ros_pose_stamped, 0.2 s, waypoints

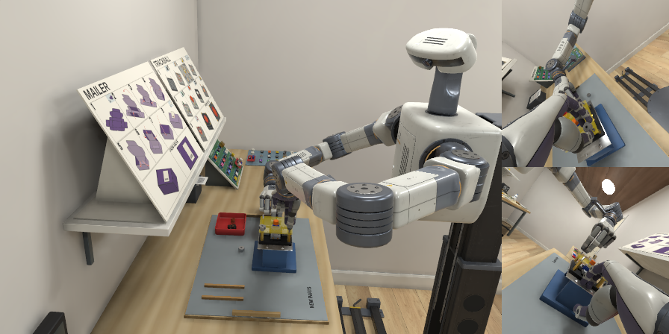R 469 -67 932, 0 59 -81, -1 81 59, 36, tips 15 21 125, 23 72 125, 6 72 125, -10 40 66, -21 39 60. L 428 59 1007, 0 0 -100, -1 100 0, 12, tips 14 -34 124, 23 -60 125, 6 -61 125, -10 -43 56, -22 -42 51. Base. Camera 471 1118 1579, 6 -93 -36, -100 -8 2
right_pose: {position: {x: 0.4690, y: -0.0669, z: 0.9323}, orientation: {x: -0.005, y: 0.950, z: 0.312, w: 0.003}}
right_gripper: {position: 0.0364}
right_thumb: {thumb_x: 0.0150, thumb_y: 0.0209, thumb_z: 0.1245}
right_index: {index_x: 0.0234, index_y: 0.0720, index_z: 0.1250}
right_middle: {middle_x: 0.0062, middle_y: 0.0724, middle_z: 0.1251}
right_ring: {ring_x: -0.0098, ring_y: 0.0398, ring_z: 0.0661}
right_little: {little_x: -0.0214, little_y: 0.0387, little_z: 0.0596}
left_pose: {position: {x: 0.4281, y: 0.0594, z: 1.0072}, orientation: {x: -0.003, y: 1.000, z: 0.000, w: 0.001}}
left_gripper: {position: 0.0120}
left_thumb: {thumb_x: 0.0141, thumb_y: -0.0338, thumb_z: 0.1240}
left_index: {index_x: 0.0234, index_y: -0.0604, index_z: 0.1252}
left_middle: {middle_x: 0.0056, middle_y: -0.0613, middle_z: 0.1253}
left_ring: {ring_x: -0.0104, ring_y: -0.0426, ring_z: 0.0559}
left_little: {little_x: -0.0220, little_y: -0.0418, little_z: 0.0508}
base: {forward: 0.0000, left: 0.0000, turn_left: 0.000}

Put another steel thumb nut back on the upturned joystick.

right_pose: {position: {x: 0.4693, y: -0.0692, z: 0.9213}, orientation: {x: -0.004, y: 0.954, z: 0.299, w: -0.002}}
right_gripper: {position: 0.0217}
right_thumb: {thumb_x: 0.0148, thumb_y: 0.0204, thumb_z: 0.1246}
right_index: {index_x: 0.0235, index_y: 0.0719, index_z: 0.1250}
right_middle: {middle_x: 0.0060, middle_y: 0.0583, middle_z: 0.1221}
right_ring: {ring_x: -0.0098, ring_y: 0.0398, ring_z: 0.0662}
right_little: {little_x: -0.0212, little_y: 0.0388, little_z: 0.0598}
left_pose: {position: {x: 0.4293, y: 0.0592, z: 0.9973}, orientation: {x: 0.003, y: 1.000, z: 0.001, w: 0.001}}
left_gripper: {position: 0.0000}
left_thumb: {thumb_x: 0.0150, thumb_y: -0.0448, thumb_z: 0.1205}
left_index: {index_x: 0.0222, index_y: -0.0536, index_z: 0.1229}
left_middle: {middle_x: 0.0064, middle_y: -0.0564, middle_z: 0.1236}
left_ring: {ring_x: -0.0098, ring_y: -0.0421, ring_z: 0.0557}
left_little: {little_x: -0.0216, little_y: -0.0418, little_z: 0.0507}
base: {forward: -0.0001, left: -0.0006, turn_left: 0.000}
